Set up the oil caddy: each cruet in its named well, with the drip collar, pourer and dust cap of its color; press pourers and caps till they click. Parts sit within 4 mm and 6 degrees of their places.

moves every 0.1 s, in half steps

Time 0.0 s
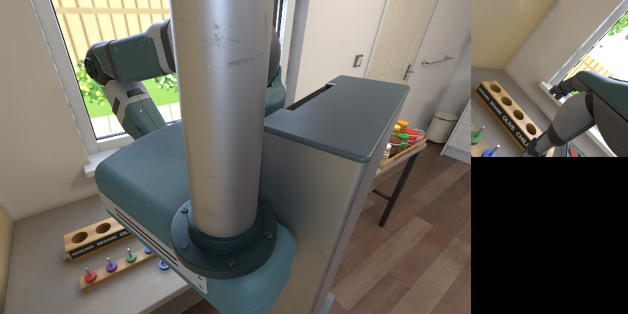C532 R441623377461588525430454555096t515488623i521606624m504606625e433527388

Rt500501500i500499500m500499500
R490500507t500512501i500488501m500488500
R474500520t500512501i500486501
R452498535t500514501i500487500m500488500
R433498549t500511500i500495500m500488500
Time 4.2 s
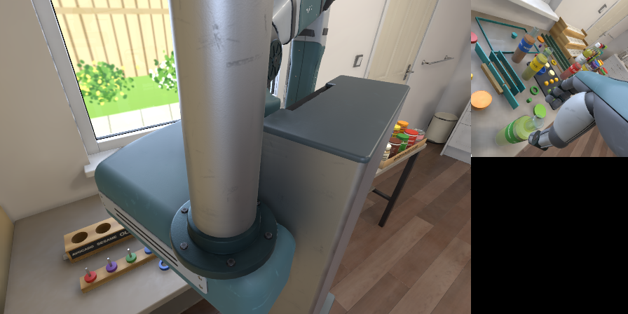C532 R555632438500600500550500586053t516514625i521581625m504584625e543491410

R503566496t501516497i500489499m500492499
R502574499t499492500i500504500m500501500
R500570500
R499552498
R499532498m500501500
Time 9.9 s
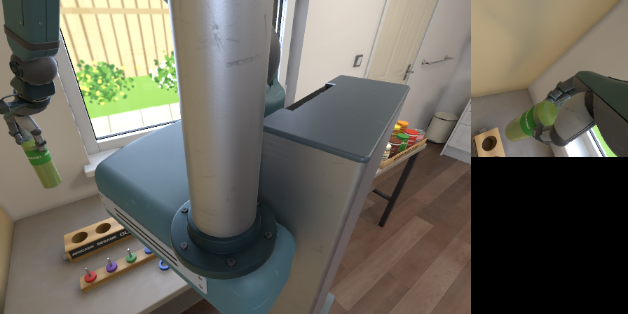C532 R369578388500600500407500537038t514520624i522574625m504574625e444454361

R500514500e502516499
R500524500e502526499
R500532500e502534499
R502542499e500542500
R502550499e496548502
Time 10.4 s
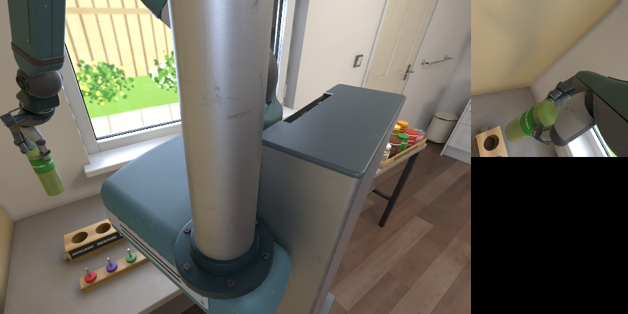C532 R369586388500600500407500537038t514520624i522574625m504574625e444462361

R500550500t503523494e496546502
R500542500e498542501
R500538500e500540500
R500540500e500540500
R500538500e502540499
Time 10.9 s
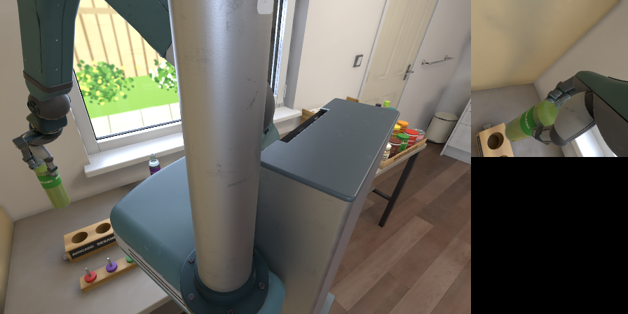C532 R369599387500600500407500537038t515520624i522574625m504574625e443474362

R500538500e502540499
R502536499e502538499
R502538499e500540500
R500538500e502538499
R500538500e502540499
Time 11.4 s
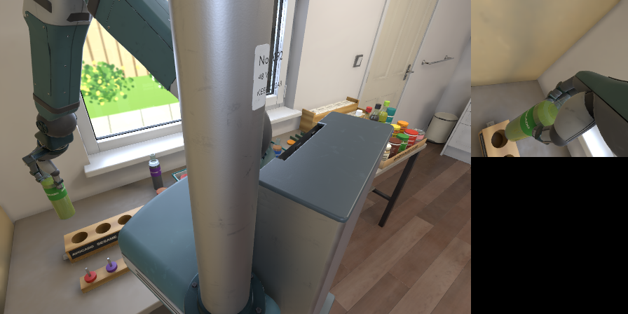C532 R369610387500600500407500537038t515520624i522574625m504574625e444485362

R500538500e502540499
R503538501e502540499
R501540502e500540500
R500540500e500540500
R500538500e502540499
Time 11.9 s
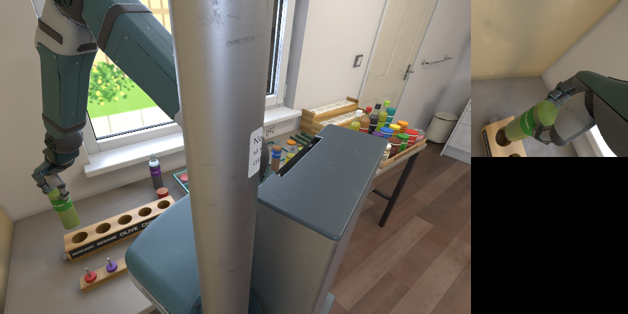C532 R369621388500600500407500537038t515520624i522574625m504574625e444496362

R500540500e502542499
R502538499e502540499
R500532500e505536497
R500522500e507528496
R500510500t504523494
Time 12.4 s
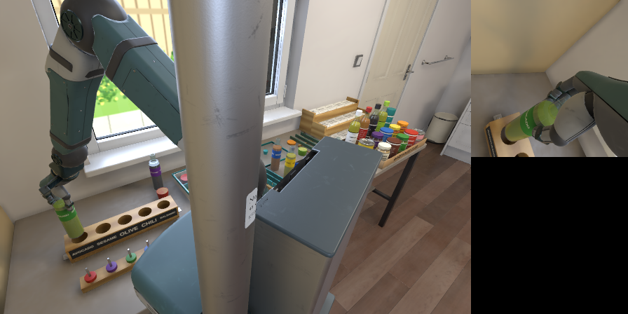C532 R369631388500600500407500537038t515520624i522574625m504574625e444506361

hold
hold
hold
hold
R503504501
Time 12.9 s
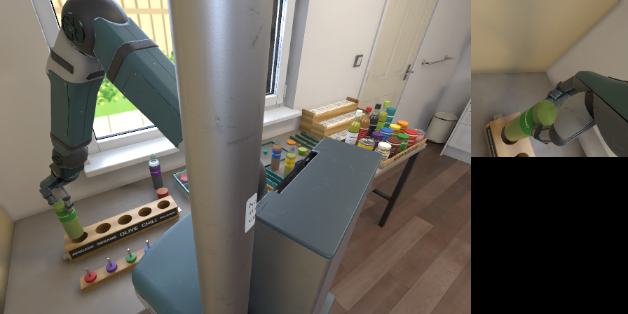C532 R369631388500600500407500537038t516520624i522574625m504573625e444507361

R504510500
R504514500
R503514501
R502518499
R500522500
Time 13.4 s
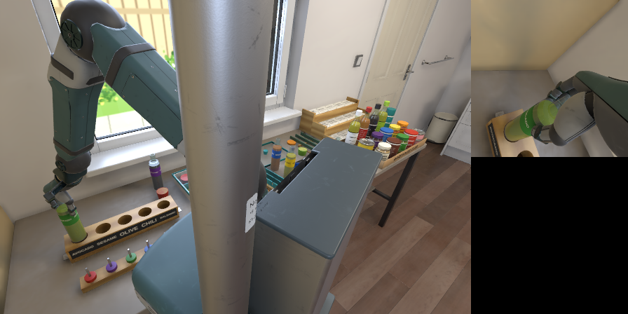C532 R370636388500600500407500537038t516520624i522574625m504573625e443509362

R500532500t501523494
R500542500
R500546500
R500542500
R502532499
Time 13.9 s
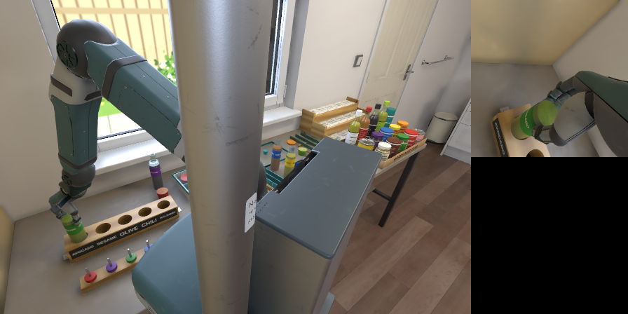C532 R369647388500600500407500537038t516520624i522574625m504574625e437516364

R502520499
R500508500
hold
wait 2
Rt501512498i499492499m500497500
Rt501500500i500499500m500499500
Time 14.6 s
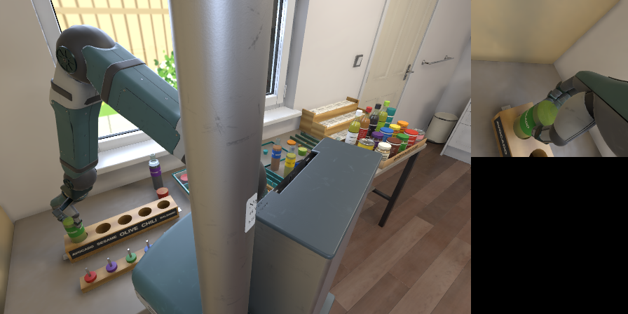C532 R369649388500600500407500537039t516520624i522574625m504574625e436518365

R500496500t500498500i500502500m500502500
R500492500t500496500i500504500m500504500
R502476499t499490500i500510500m500511500
R503458501t499488500i500510500
R503432501499502498500t500493500i500506500
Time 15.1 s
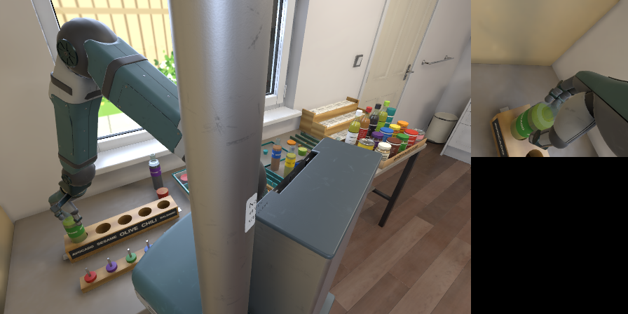C532 R369644388500600500407500537059t515510625i522584626m504583625e438515364

R509416505t500498500
R541420520500508500500
R576438541500514500500i499499500
R600464553500520500500
R609486558500524500500
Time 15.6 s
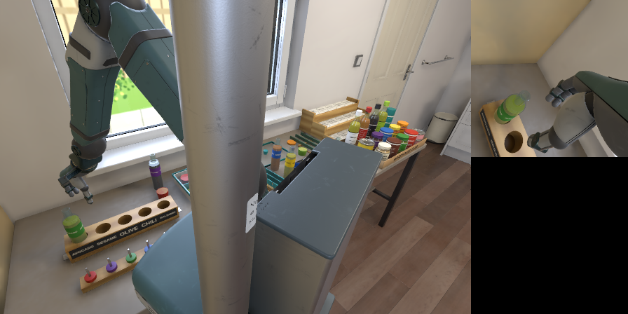C532 R383626395500600500411500546062t515508625i521585626m504585625e454500363

R612498560499524498500
R616502563499526498500
R616502563500528500500
R618500562500528500500
R619502564501530497500
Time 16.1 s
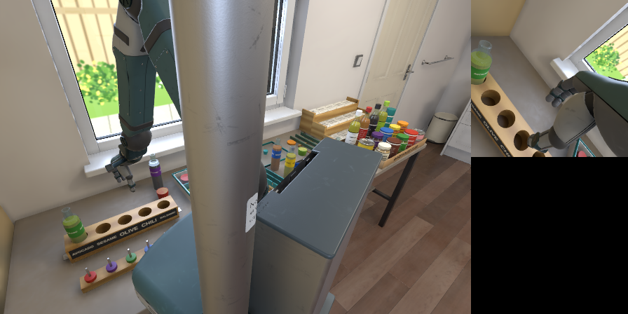C532 R413626411499600500426500567062t515508625i521585626m504585625e467494369

R617502565499532498500
R617502565500532500500
R619500564502532499500
R621500565501534497500
R621502565499534498500
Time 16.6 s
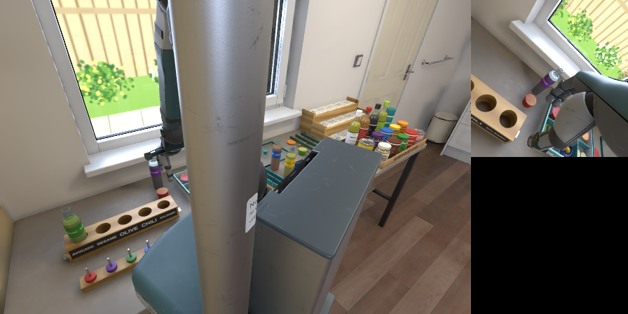C532 R443626428499600500449500586062t515508625i521585626m504585625e479492375

R621502565500534500500
R621502563502534499500
R622502562502534499500
R622502562501532497500
R623500564499532498500
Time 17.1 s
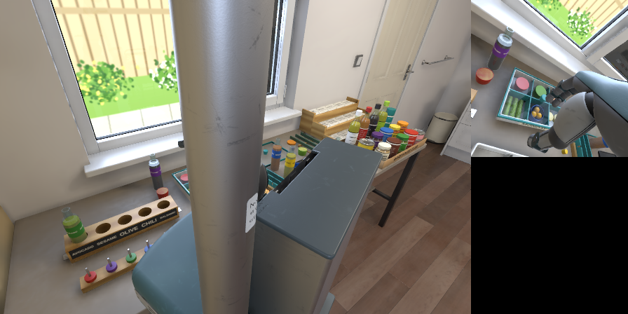C532 R472626445499600500478500598062t515508625i521585626m504585625e491493382

R622500562500532500500
R621502560502530499500
R624502561501528497500
R624500561501526497500
R621502560502524499500
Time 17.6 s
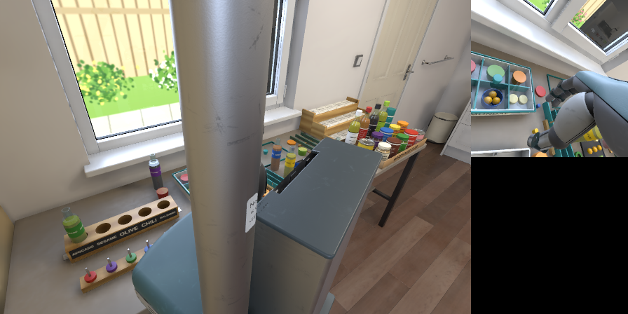C532 R503626462499600500505500600062t515508625i521585626m504585625e503497389

R621502559502524499500
R621502560500522500500
R621502559499520498500
R621502559502520499500
R619502559502518499500
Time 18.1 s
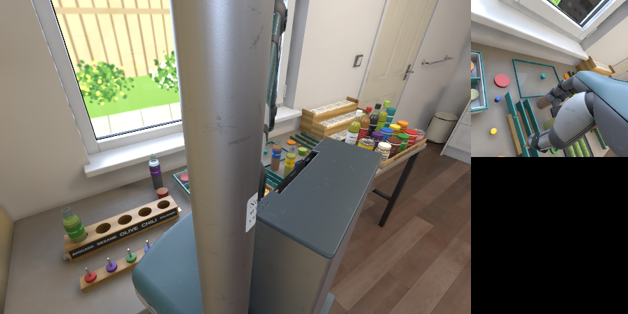C532 R533626479499600500525501597062t515508625i521585626m504585625e516505396

R618504558502516499500
R617506556502516499500
R612506554502514499500
R596508546502512499500
R576508536502508499500
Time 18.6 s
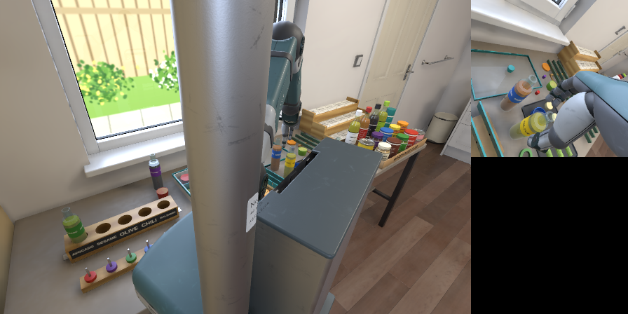C532 R561628494499600500539501592062t515508625i521585626m504585625e528518404

R553510525502506499500
R532510515
R514506506
R504502500500500500500
hold
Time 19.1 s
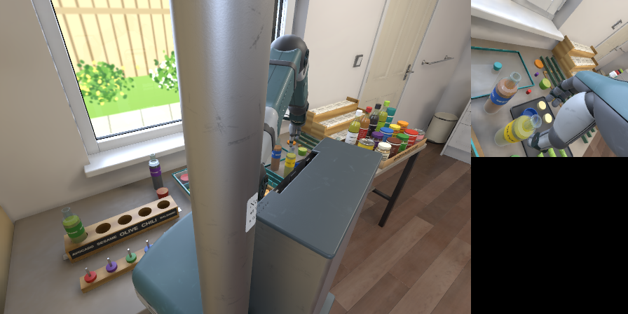C532 R569629498500600500541500591062t515508625i521585626m504585625e532524406

hold
R500516500t500503500i500497500m500497500
R502534499t500505500m500498500
R502556499t500503500m500497500
R500572500t500507500i500495500m500497500
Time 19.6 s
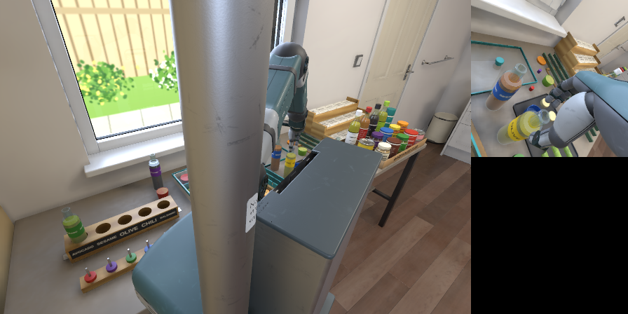C532 R569638498500600500541501591056t515511625i521582626m504583625e533528408

R500574500t500501500i500499500m500499500
R500564500t500499500i500501500
R500544500
R499526498
R500510500
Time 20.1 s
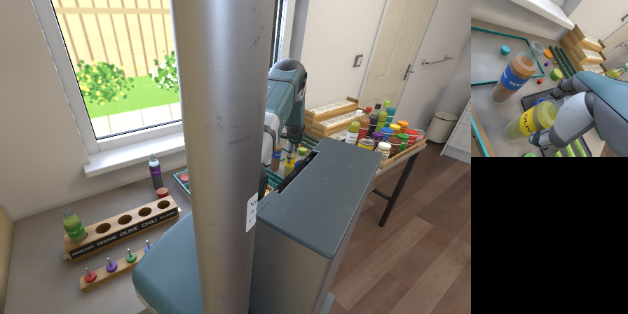C532 R569651498500600500541500591055t515512625i521582626m504582625e534538412

hold
R500500500
hold
Rt500506500i500494500m500494500
Rt500512500i500488500m500488500
Ri500488500m500489500
Rt500504499i500498499m500499499
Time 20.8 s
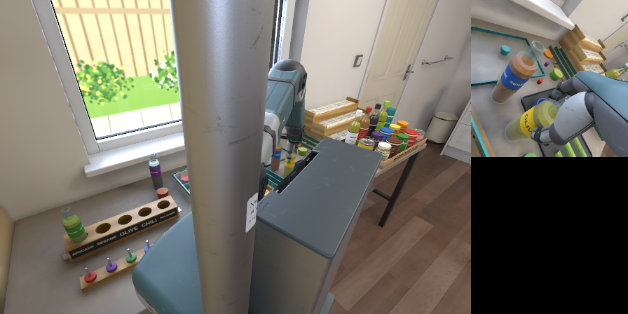C532 R569651498500600500541500591042t515518625i521575626m504574625e534538412

Rt501513497i500494498m500499498
Rt502522495i500489497m500496498
R500496500t502522495i500486497m500494498
R500486500t502523494i499483496m500491498
R500470500
R500444500
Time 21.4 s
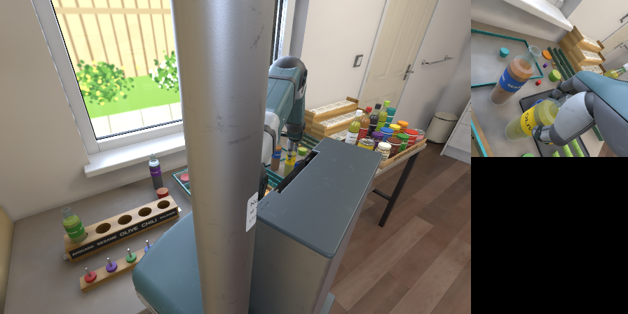C532 R569647498500600500541500591038t516521624i521575625m504574625e534536411

R496422497
R484400490500498500500
R464390482500496500500
R435408468500492500500
R406438455500488500500
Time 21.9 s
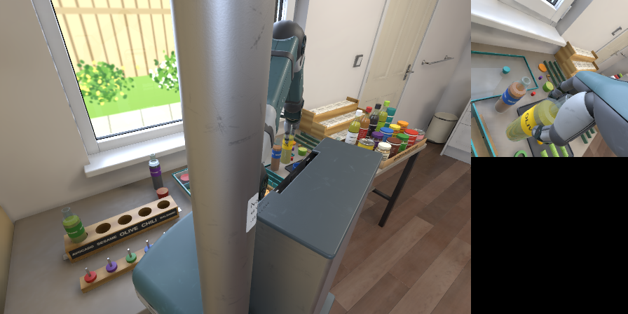C532 R559623493500600501537499593038t516521624i521575625m504574625e528516403

R389470448498484501500
R383490444498484501500
R380500443498482501500
R379500444498482501500
R378500442498480501500
